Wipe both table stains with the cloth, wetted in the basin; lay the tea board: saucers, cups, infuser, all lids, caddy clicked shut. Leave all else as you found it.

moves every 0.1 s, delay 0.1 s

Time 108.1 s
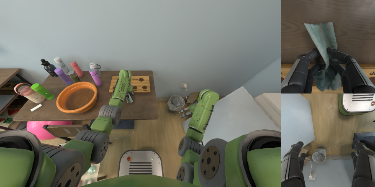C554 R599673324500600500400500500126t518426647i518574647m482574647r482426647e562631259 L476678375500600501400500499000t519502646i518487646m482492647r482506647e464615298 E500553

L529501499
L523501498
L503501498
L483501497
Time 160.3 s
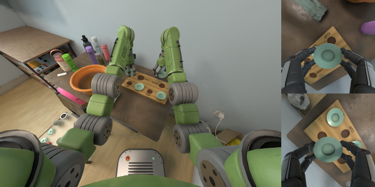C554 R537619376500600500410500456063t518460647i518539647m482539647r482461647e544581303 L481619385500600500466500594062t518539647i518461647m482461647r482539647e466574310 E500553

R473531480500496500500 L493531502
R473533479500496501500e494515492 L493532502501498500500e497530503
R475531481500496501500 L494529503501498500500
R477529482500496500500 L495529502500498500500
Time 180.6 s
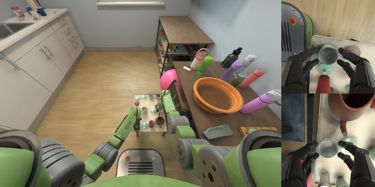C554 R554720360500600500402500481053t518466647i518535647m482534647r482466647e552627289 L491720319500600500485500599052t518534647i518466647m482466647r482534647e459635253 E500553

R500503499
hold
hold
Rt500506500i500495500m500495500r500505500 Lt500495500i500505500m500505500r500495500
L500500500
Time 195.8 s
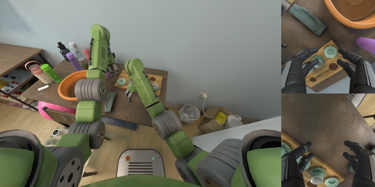C554 R493636343500600500415500447086t519449646i518550647m482551647r482449646e529599279 L449613380500600500441500581052t519534646i518466646m482466646r482534646e451576306 E500553

B497512526
B494518539
B493522550
B492526559
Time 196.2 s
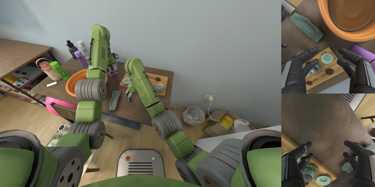C554 R492636343499600500415499447086t519449646i518550647m482551647r482449646e528599279 L449613379500600500441500581052t519534646i518466646m482466646r482534646e450576306 E500553

B490530567
B489532572
B489532574
B489532575
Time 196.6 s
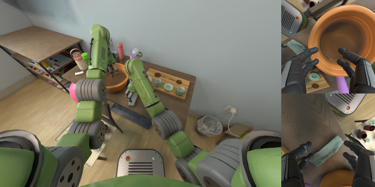C554 R493636343500600500415500447086t519449646i518550647m482551647r482449646e529599279 L449614379500600500441500581052t519534646i518466646m482466646r482534646e451576306 E500553

L501499498 B490531572
B491529567
B492526558
B493522549
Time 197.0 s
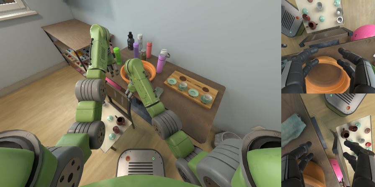C554 R493636343500600500415500447086t519449646i518550647m482551647r482449646e527599279 L449614379501600500441500581052t519534646i518466646m482466646r482534646e449576305 E500553

B495516538
B497511525
B498505511
hold
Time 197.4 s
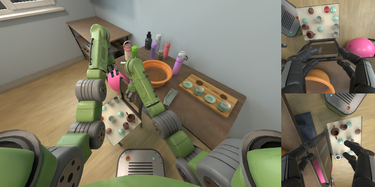C554 R494636343500600500415500447086t519449646i518550647m482551647r482449646e530599280 L450613380501600500441500581052t519534646i518466646m482466646r482534646e452576307 E500553

hold
hold
hold
hold
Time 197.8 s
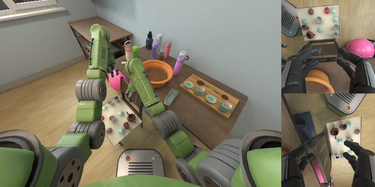C554 R493636343500600500415500447086t519449646i518550647m482551647r482449646e529599279 L449613380500600500441500581052t519534646i518466646m482466646r482534646e451576306 E500553

hold
hold
hold
L499509494
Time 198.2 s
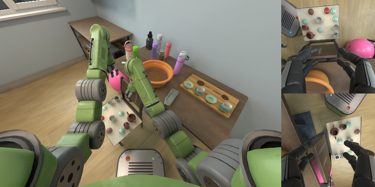C554 R493636343500600500415500447086t519449646i518550647m482551647r482449646e529599279 L449613380500600500441500581052t519534646i518466646m482466646r482534646e451576306 E500553

L497520489500499500500
L494530485500498500500
R499500498 L492538482500497500500e497531483
R494506495 L492544479500497500500e497531479
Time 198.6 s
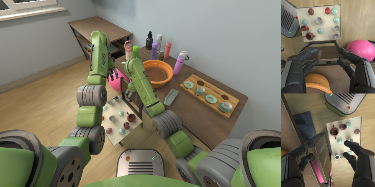C554 R493636343500600500415500447086t519449646i518550647m482551647r482449646e529599279 L448621376500600500440500580052t519534646i518466646m482466646r482534646e450584302 E500553

R487514490500501500500e495507497 L492545478500498500500e497531477
R480523486e494510493 L492545478500498501500e498518488
R476530484500501500500 L492544478500497500500
R478539485500502500500 L492546478500497500500
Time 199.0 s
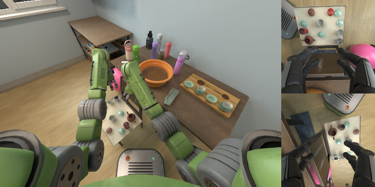C554 R486643339500600500415500448086t519449646i518550647m482551647r482449646e526604277 L443643366500600500436500577052t519534646i518466646m482466646r482534646e449598289 E500553

R482544488 L492546478500497500500
R488547492500502501500e498516497 L492546479500497500500e498543481
R494549496501502501500 L492546478500497500500
R499551498501502501500 L492546478
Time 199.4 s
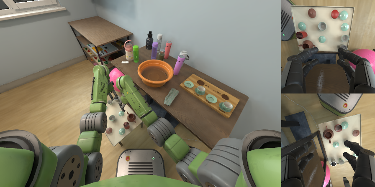C554 R479659335501600499414500450086t519449646i518550647m482551647r482449646e525610275 L440660358500600500433500574052t519534646i518466646m482466646r482534646e448609282 E500553

R501550500501502501500 L492544479500498501500
R501551502 L491546478500497501500
R501549503 L491545479500497500500
R501547504 L492545479500497500500
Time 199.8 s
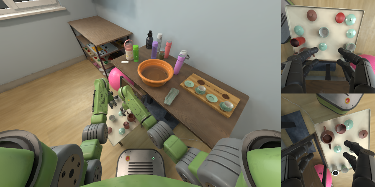C554 R478681335500600500412500452086t519449646i518550647m482551647r482449646e525619274 L436680349500600500430500572052t519534646i518466646m482466646r482534646e448621273 E500553

R501543504 L492545479500497500500
R501535504 L493543480501498500500
R502526503 L493539482501498500500
R502513501 L495532485500498501500
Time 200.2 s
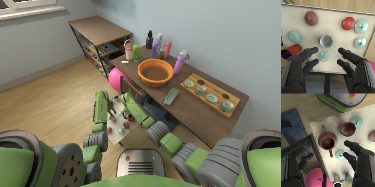C554 R478701337500600500412500452086t519449646i518550647m482551647r482449646e524624277 L432702339500600500427500569052t519534646i518466646m482466646r482534646e448631263 E500553

L497523490500498501500
R501499500 L499512495
hold
R501499500500501500500 L500499499
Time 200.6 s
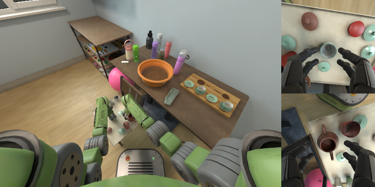C554 R479704337500600500412500452086t519449646i518550647m482551647r482449646e524624277 L431711336500600500426500567052t519534646i518466646m482466646r482534646e448633262 E500553

hold
R500499499500500500500
hold
hold
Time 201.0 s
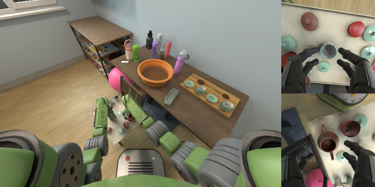C554 R479704337500600500412500453086t519449646i518550647m482551647r482449646e524624277 L431711336500600500426500567052t519534646i518466646m482466646r482534646e448633262 E500553

L501499500
L501499501
hold
hold
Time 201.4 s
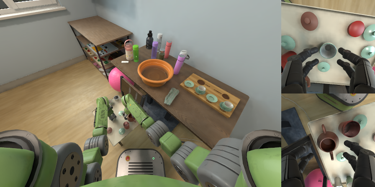C554 R478704337500600500412500453086t519449646i518550647m482551647r482449646e524624277 L431711336500600500426500567052t519534646i518466646m482466646r482534646e448633262 E500553

hold
R501506500 L500506499
R501514501 L500512499
R501518500 L500515499
R500519500 L500516500501501500500
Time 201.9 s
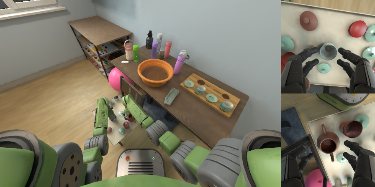C554 R478708337500600500412500453086t519449646i518550647m482551647r482449646e523625278 L431714336500600500426500567052t519534646i518466646m482466646r482534646e448633263 E500553

R501520499 L500515499
R501518499 L500510499
R501515499 L501505499
R500512499
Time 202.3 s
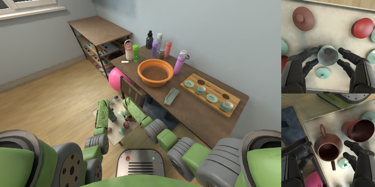C554 R479716337500600500412500453086t519449646i518550647m482551647r482449646e522625280 L431720336500600500426500567052t519534646i518466646m482466646r482534646e447635264 E500553

R500507499
hold
hold
Rt500506500i500498500m500497500r500503500 Lt500498500i500503500m500503500r500497500
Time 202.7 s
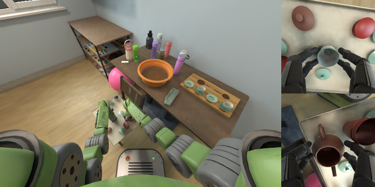C554 R478719337500600500412500453086t519449646i518550647m482551647r482449646e521625281 L431720336500600500426500567052t519534646i518466646m482466646r482534646e448635264 E500553

Rt500508500i500495500m500495500r500505500 Lt500495500i500505500m500505500r500495500
Rt500506500m500495500r500505500
Rt500498500i500495500m500495500r500505500 Lt500495500i500505500m500505500r500495500
Rt500496500i500495500m500495500r500505500 Lt500495500i500505500m500505500r500495500
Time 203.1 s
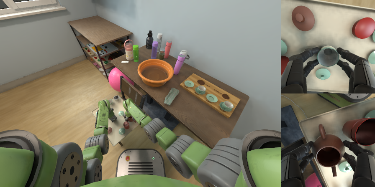C554 R478719337500600500412500453076t519455647i518547647m482547647r482454646e521625281 L431720336500600501426500567043t519529646i518470646m482470647r482530646e447635264 E500553

Ri500501500m500501500r500505500 Lt500499500i500500501m500505500r500495500
Rt500501500i500497500m500497500r500504500 Lt500499500i500503500m500502500r500498500
Rt500506500i500492500m500491500r500509500 Lt500495499i500509498m500507498r500493498
Rt500510500i500485499m500485499r500514499 Lt500493498i500511497m500510497r500491497
Rt500509500i500485499m500485499r500515499
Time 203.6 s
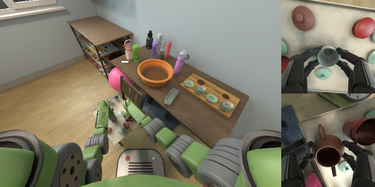C554 R478719337500600500412500453073t519455647i518544647m482544647r482456647e521625281 L431720336500600500426500567039t519527647i518472647m482473646r482527646e447635264 E500553

Rr500515499
Lm500508498
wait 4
R502499500
hold
hold
hold
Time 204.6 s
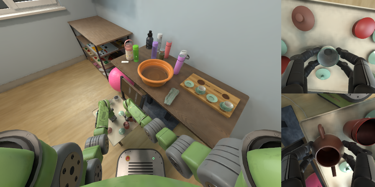C554 R479719337500600500412500453073t519455647i518544647m482543647r482456647e521625281 L431720336500600501426500567039t519527646i518472647m482473646r482527646e447635264 E500553

R500488499
R500476500
R500462501 L500499499
R500452500
